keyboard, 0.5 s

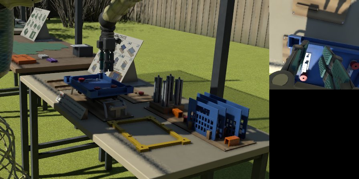R -118 394 1780, 0 100 -2, 44 -2 -90, 38. Base. Camera 562, 1 27 96, 100 -5 0

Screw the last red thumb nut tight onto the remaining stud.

> d73 f16 w36 q19
